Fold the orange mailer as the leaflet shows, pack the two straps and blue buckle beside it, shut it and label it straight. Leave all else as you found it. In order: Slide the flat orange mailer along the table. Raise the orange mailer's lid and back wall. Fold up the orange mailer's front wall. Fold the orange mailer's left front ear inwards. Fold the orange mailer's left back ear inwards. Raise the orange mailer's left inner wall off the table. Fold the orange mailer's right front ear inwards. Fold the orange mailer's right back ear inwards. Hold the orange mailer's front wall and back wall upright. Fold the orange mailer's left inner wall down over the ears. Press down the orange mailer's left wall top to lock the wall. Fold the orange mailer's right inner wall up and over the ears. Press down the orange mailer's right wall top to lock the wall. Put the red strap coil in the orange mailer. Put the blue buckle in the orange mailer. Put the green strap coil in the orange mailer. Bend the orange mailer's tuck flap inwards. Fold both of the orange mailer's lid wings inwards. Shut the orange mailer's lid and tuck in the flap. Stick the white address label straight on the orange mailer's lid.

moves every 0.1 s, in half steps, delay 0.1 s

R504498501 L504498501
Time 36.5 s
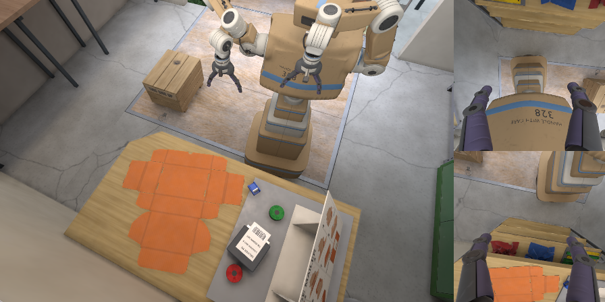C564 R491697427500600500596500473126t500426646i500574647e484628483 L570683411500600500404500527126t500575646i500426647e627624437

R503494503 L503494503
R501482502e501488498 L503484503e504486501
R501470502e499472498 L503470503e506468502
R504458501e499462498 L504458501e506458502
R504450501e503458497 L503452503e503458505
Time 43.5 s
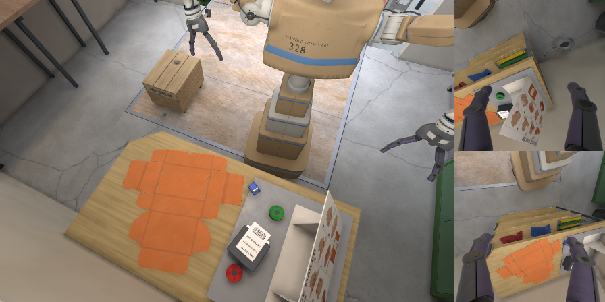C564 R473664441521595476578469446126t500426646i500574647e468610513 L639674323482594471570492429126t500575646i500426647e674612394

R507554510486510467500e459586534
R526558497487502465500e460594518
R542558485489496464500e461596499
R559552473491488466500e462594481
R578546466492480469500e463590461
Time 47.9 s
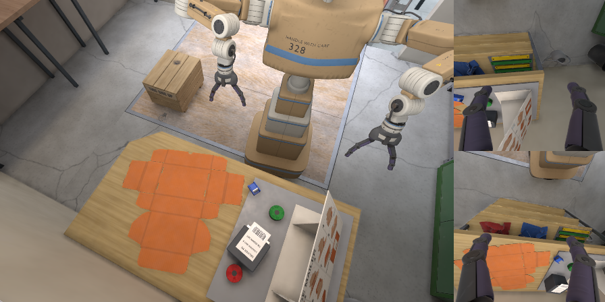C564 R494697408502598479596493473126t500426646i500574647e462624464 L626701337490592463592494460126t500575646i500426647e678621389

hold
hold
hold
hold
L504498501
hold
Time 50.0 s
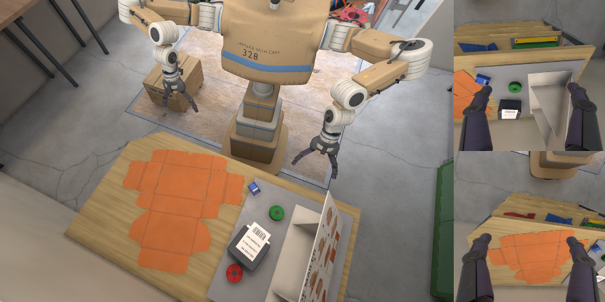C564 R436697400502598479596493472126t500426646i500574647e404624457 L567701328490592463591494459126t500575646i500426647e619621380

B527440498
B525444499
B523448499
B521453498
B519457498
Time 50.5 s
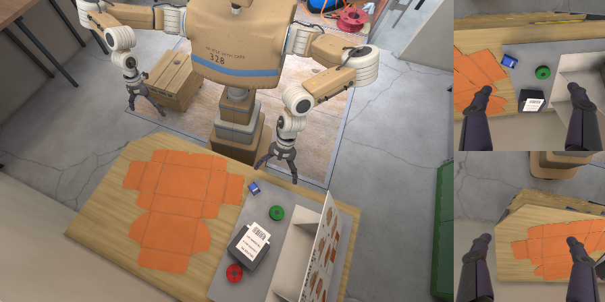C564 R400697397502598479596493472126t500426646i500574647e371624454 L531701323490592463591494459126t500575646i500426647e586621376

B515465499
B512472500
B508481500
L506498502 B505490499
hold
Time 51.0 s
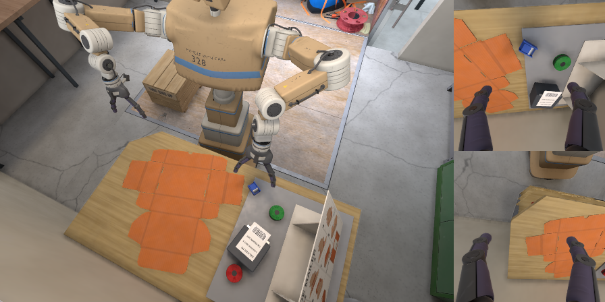C564 R387697395501598479596493471126t500426646i500574647e356623452 L518700322490592463591494459126t500575646i500426647e572621374

hold
hold
R499498502
hold
hold
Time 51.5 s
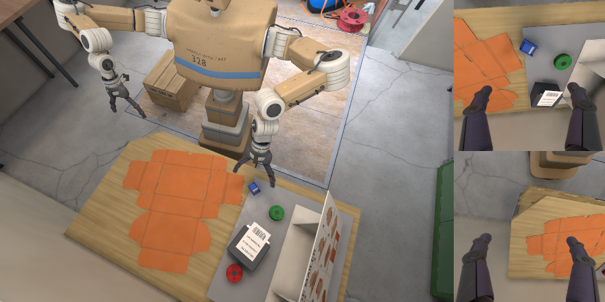C564 R388697395501598479596493471126t500426646i500574647e356624452 L518701322489592463591494458126t500575646i500426647e571621373

hold
R500504484496500501500t500504500i500496500 L493508496499496502500t500496500i500505500
R498514462491500504500t500512500i500488500e511500476 L481520486498492501500t500488500i500512500
R496530432486500506500 L464538473497484503500t500488500i500512500
R495540405479500509500t500510500i500489500 L452554462495478505500t500490500i500511500
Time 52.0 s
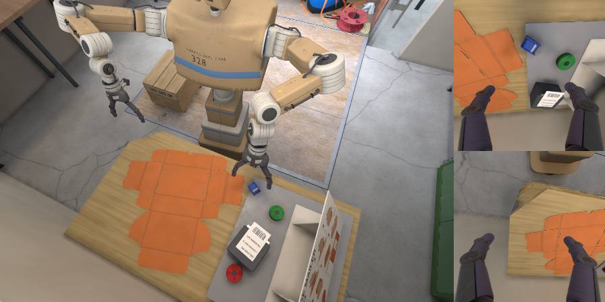C564 R387701386499596473596493472112t500436646i500564647e358624447 L514706318491592462594495465112t500564646i500436647e565625370

R495546391476500510500t500507500i500490500 L442564455493474504500t500493500i500511500
R495548384474500511500t500506500i500489500 L436568453492472506500t500495500i500511500
R494548386472500511500t500505500i500489500e529538440 L440566456492474508500t500495500i500511500
R495548384470500512500t500506500i500489500e533542441 L445560460492476508500t500494500i500511500
R495546384472500513500t500507500i500489500e537554442 L462542473494482507500t500493500i500511500
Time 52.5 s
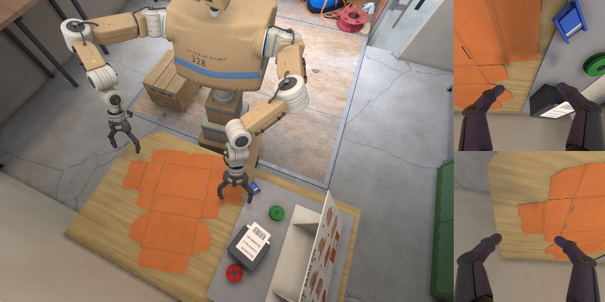C564 R385714354490588453596497473087t500445646i500549647e366634431 L498724305496589455599499489087t500555646i500452647e541640366

R495548382472500511500t500508500i500489500e544562440 L476526483495488505500t500492500i500511500
R496548387472500511500t500508500i500489500e549564443 L490510493t500492500i500512500
R495542399474500511500t500508500i500488500e553560452 Lt500492500i500512500
R498530425479500509500t500508500i500489500 L503498503t500492500i500511500
R499518450486500506500t500507500i500494500 Lt500492500i500505500
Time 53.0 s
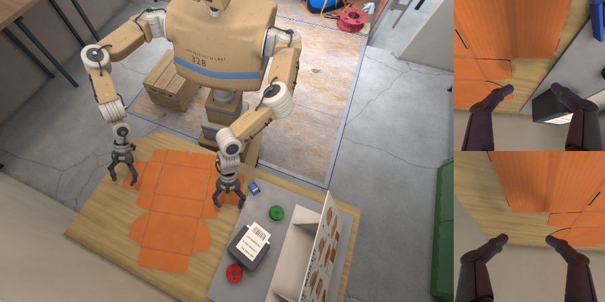C564 R383727324482574436596500473059t500457646i500533647e378649417 L494728302497588453600500494058t500543646i500468647e536644367

R501508475t500511500i500495500 Lt500489500i500504500
R502500494496500501500t500512500 Lt500488500
Rt500504499i500492498 Lt500497499i500508498
Rt500513496i500479493 Lt500488496i500522493
R501498504t500502500i500501500 L503498503t500497500i500499500
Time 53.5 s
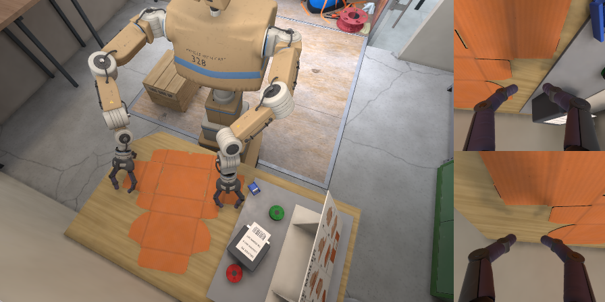C564 R383728321481572433596500473036t500470645i500522645e381651416 L494728302497588453600500494036t500531645i500478645e536644367

R503508505496500501500 L503508503498500499500
R503522503491500502500 L501522504496500501500i500488503
R503538505486500504500 L501536504494500500500
R502544507484500506500 L501544504492500500500
R502540507484500504500 L501540504492500500500
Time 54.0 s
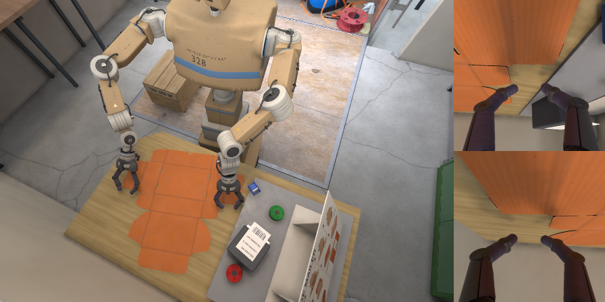C564 R383737321479564426596501473040t500471646i500528647e379658417 L494737302497586449600500494039t500528646i500472646e536650366

R501530504489500501500 L501530504
R501518502 L503518503498500501500
R501506502 L503506503
hold
L501500504
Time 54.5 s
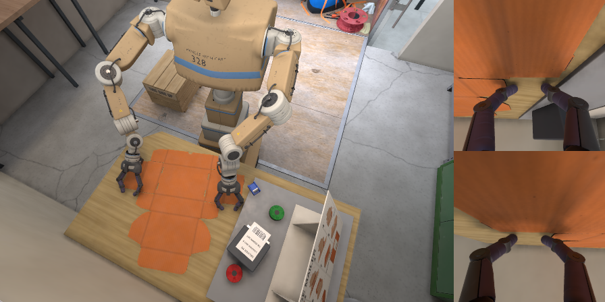C564 R383741321479561424596500473040t500471646i500528647e380663417 L494741302497585447600500494039t500528646i500472646e536653366

Lt500501500
hold
R501498502
R501500502 L503502503496500501500
R501500502 L503504505493500502500
L503504505496500501500
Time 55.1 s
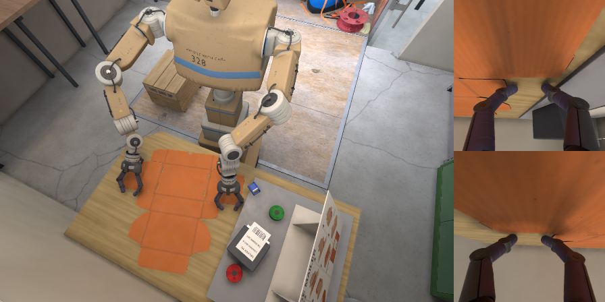C564 R383742321479561424596500473040t500471646i500528647e380663417 L494741302497583444600500494040t500529646i500472646e536653366

hold
hold
R505500505502500499500t500501500 L500502506504500501500
R507498510506500500500 L499502510506500500500
R512498518511500497500 L497502518511502499500
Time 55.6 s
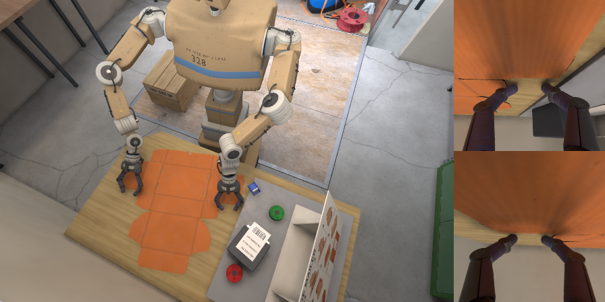C564 R384742322479563425596500473040t500471646i500528647e380663417 L494741303497584445600500494040t500529646i500472646e536653366

R514498525518502495500 L495502526515502500500i500499501
R510498532525502492500 L494500528515502500500
R507498535527504491500e508474492 L497500526515504500500t500499500
R504498538529504492500t500499500 L497502524515506500500
R503498542532504490500 L499502525515506498500
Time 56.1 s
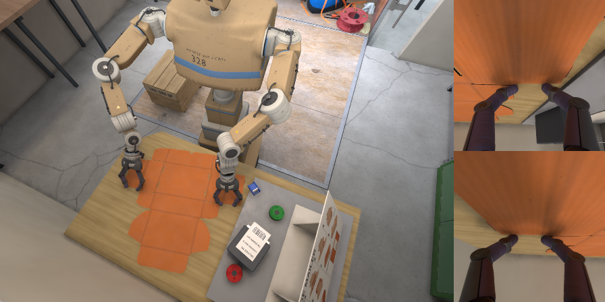C564 R386741328482576438596500471039t500473646i500528647e380657416 L493741308496589455600500492040t500529646i500473646e535652366

R502498544532506490500 L498502529515506498500e487498503
R502500546532506490500t500499500 L498502531513506499500i500497501e491492502
R503500549527506491500t500498500 L498502531511506499500e492498500
R504500551525508492500 L500502531511506499500
R505500555521508493500 L499502533509506498500
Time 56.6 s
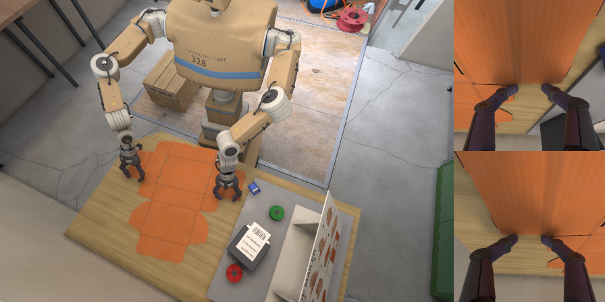C564 R386741340486591461594500466040t500472646i500528646e382652415 L492741314495593465599500486039t500529646i500473647e536650366

R506500560514508494500 L501502535509506498500i500497501
R506500562509508496500 L500502537506508500500
R508502562506506500500 L500502537502508499500i500497501
R510502563504506499500 L502502538502508499500
R510502563502508499500 L502504536502508499500
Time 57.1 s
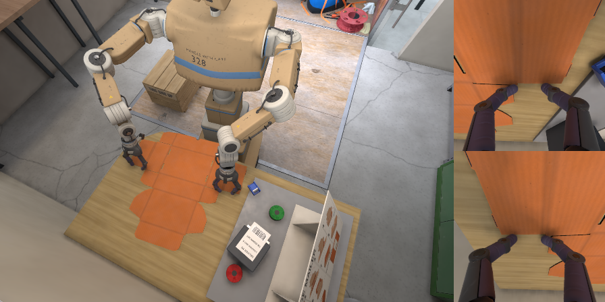C564 R388741355487595471592500460041t500471646i500528646e374650420 L491741322493595469598500480039t500528646i500472647e539648366

R510502561502508501500 L502504536502508499500i500497500
R511502559502508501500t500501500e484498514 L502504536502506501500
R511502557502506501500e486496513 L503502534502506501500
R509502550502506501500 L504502530501506498500
R506498537 L502498521501504498500
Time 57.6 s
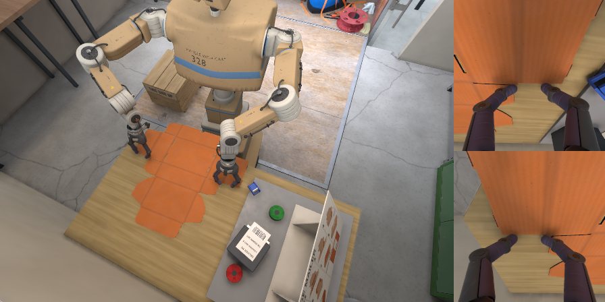C564 R390741370486595471589500454040t500472646i500528646e368649425 L491741330491595470596500473040t500528646i500471646e542647365

R502492521502502501500 L503492511502502501500i500498501
R500480508t500499500 L503480503
R499468502 L503470497i500501500
R498468499 L503470497
R498476499 L502478499i500503500
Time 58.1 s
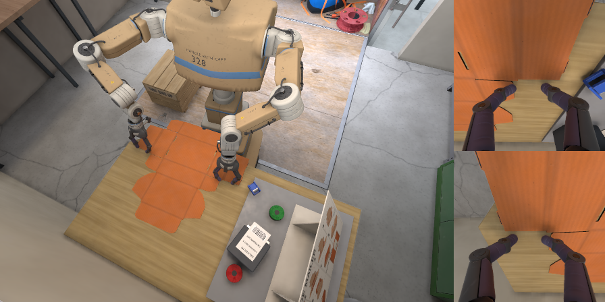C564 R390736373485595472588500453041t500471646i500529647e367646427 L492736331491595470596501472041t500528646i500470647e544644365

R500486500 L502486501i500502500
hold
hold
hold
R501496498496500493500t500495500i500504500 L496498515501502502500t500488500i500513500
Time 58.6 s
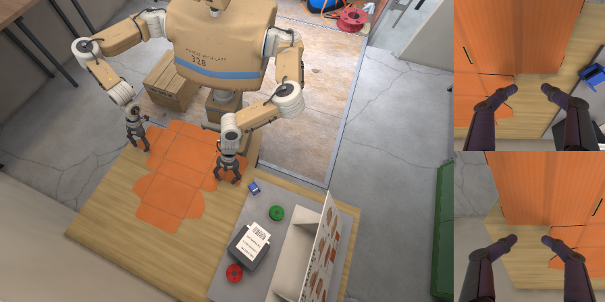C564 R390735373485595473588500453041t500471646i500529647e367646427 L492734331491595470596500472040t500528646i500472647e544643365

R500494494490500483500 L489498532502504509500e506496500
R499490487483500472500i500504500 L479496554502506515500t500488500i500513500
R499486483475502462500 L471496573503506519500t500495499i500508498
R497486481471502455500 L468498585504508522500t500486494i500521491
R496484478470500452500e458536577 L465498588506508524500t500495498i500508497
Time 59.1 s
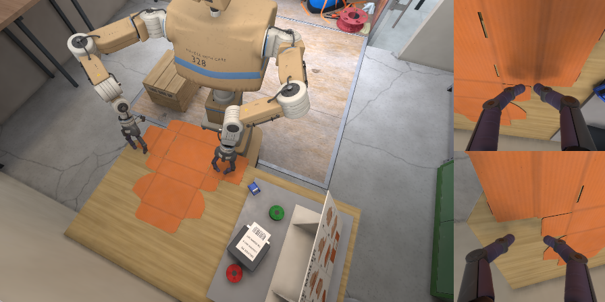C564 R390732368512589457583467454050t500466646i500533647e355651443 L484734347476593473593515467007t500513645i500489645e549643365

R496484476470500452500e470532564 L466498586506508524500t500489496i500517493
R497486474470500450500 L465500588506508524500t500505503i500492504
R499486475471498448500 L465498588506508524500
R499484475471498448500 L465494588503510526500
R496486476473498449500 L467498590503510526500e501534498
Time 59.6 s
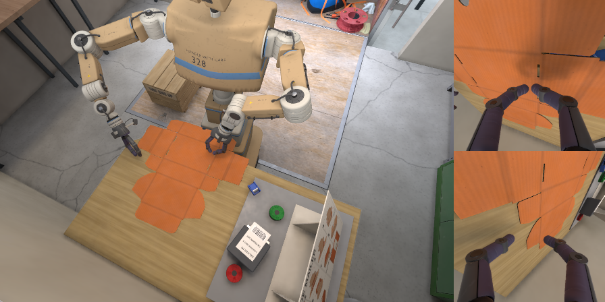C564 R389728360548561437556424469050t500466646i500533647e349661456 L473734371453586480584537461008t500513646i500489646e552650364

R498486477472498451500 L466500586503508526500e496542501
R500490477474498453500 L467506582504506524500e494552500
R502494480478498459500 L473512574502506521500
R501492488483498470500 L482518551502506515500
R504494495490498483500 L491526531502504509500
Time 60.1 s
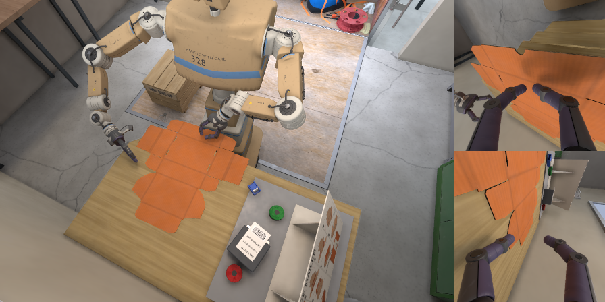C564 R389725354566525429523403488050t500466646i500533647e354675454 L464737390436576485573553457009t500513646i500487647e550664365

R502496499496500493500 L498524514
L500518506
R504498501 L501516504499500502500
L501514502
L502510501t500502501
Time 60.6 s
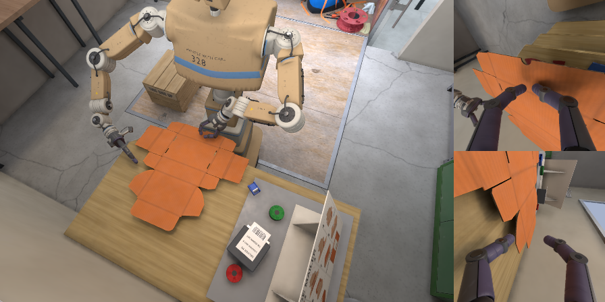C564 R389725354567521429519402490050t500466646i500533647e355677454 L463742392435574485572555457008t500512645i500487647e552672367

L502504501
hold
Lt500503501
hold
hold
R510498494
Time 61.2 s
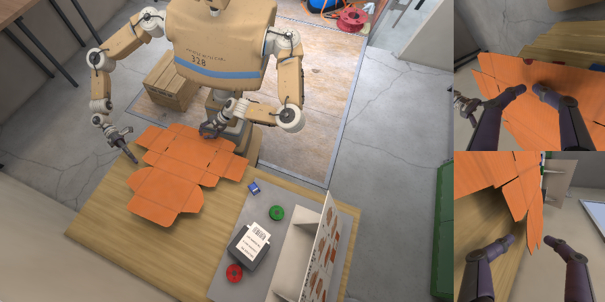C564 R389725354567521429520402489050t500466646i500533647e355677454 L463743392435574485572555457009t500513646i500487647e552672367

R518498486
R530498475 Lt500503501
R539500465
R545502457 Lt500504502
R548500455
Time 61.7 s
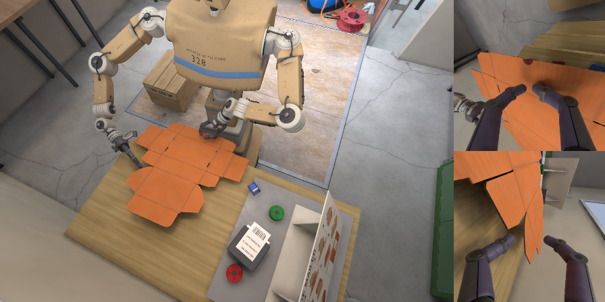C564 R398726344567521429519402490050t500466646i500533647e359680447 L463743392435574485572555457009t500513646i500487647e552672367

R547500457
R544498460
R533494472 L502496501
R523490484 L499488496
R514490496 L491472487497500503500
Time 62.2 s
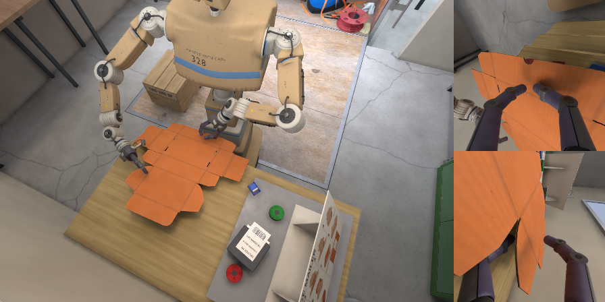C564 R407726336567521429519402490050t500466646i500533647e365682439 L463742392435574485572555457011t500514647i500487647e552671367

R506492502 L479460478492500506500t500502500
L459458462483502510500t500499499e483480495
R501494502 L440464448473502515500t500498499e482498499
R501494502t500501500 L436482445470502517500t500498499e484520506
R503492505498498501500 L446498450473500515500e483530510
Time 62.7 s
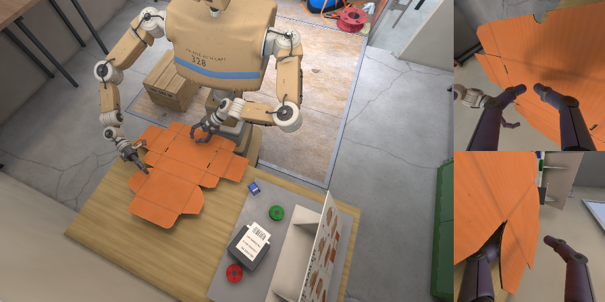C564 R407725336567521429520402490050t500466646i500533647e365681439 L449734378427562472565552445011t500514646i500487647e548670367

R506490508495498503500 L466512466482500512500
R507488510494498507500 L486518484492500506500
R509486513493496509500 L495516495497500503500
R509482513493496509500t500501501 L502514501
R509482513493496509500 L504514501
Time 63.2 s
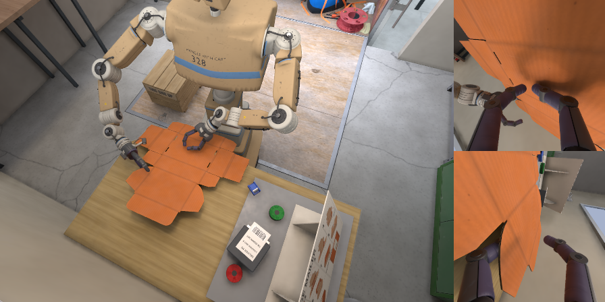C564 R408722338568521430525403495050t500466646i500533647e362679441 L445737374424557469563552442007t500511644i500487647e546675368

R509484513493496509500 L501516502
R509484513492496508500t500502500 L501518504t500506503
R509484513492496506500 L501520504t500508504
R507486510495498505500t500503499 L503520505t500510505
R507488506t500504499 L502516507t500512506
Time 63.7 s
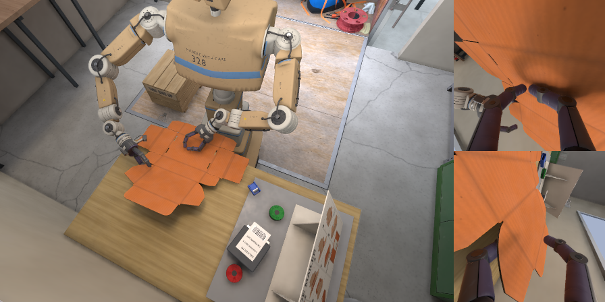C564 R410720341568521430532405502052t500464647i500533647e360677443 L445739374424557468563552442002t500506643i500487647e546677369

R503492503499500502500 Lt500514506
Rt500505499 L502514507t500515506
Lt500516506
Lt500517506
Rt500504499 Lt500518506
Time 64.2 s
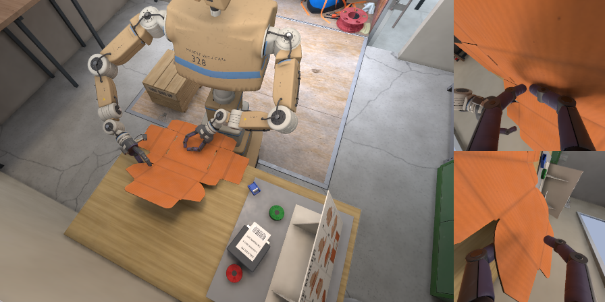C564 R410719341568521430532405503050t500466646i500533647e360677443 L445740374424557468563552442005t500509644i500487647e546677369

L503512505t500519506
Lt500519505
R503494503t500504500 Lt500519505
R506492508497498503500 Lt500520505
R508488515493496509500 Lt500520505
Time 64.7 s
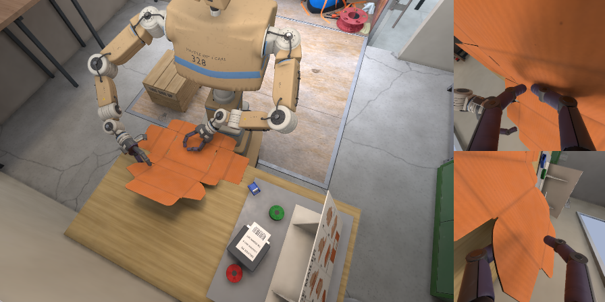C564 R410719342568521430533406504049t500467646i500533647e359676444 L445740374424557468563552442007t500511645i500487647e546677369

R513480527487492515500t500503500 Lt500520505
R519474536481488522500t500502500 Lt500521505
R523472544478486527500e480468519
R524474548475484528500t500501500e480466519
R526478549475484528500
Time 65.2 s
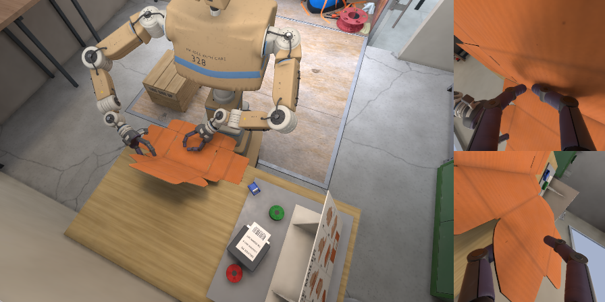C564 R415713352571523434550417525048t500468646i500533647e354669449 L445739375424556469562552442008t500512645i500487647e546677369

R525482551474482528500
R523486552474482528500 Lt500521506
R522492554474482528500
R523498552474482528500t500501499
R523502552474482526500
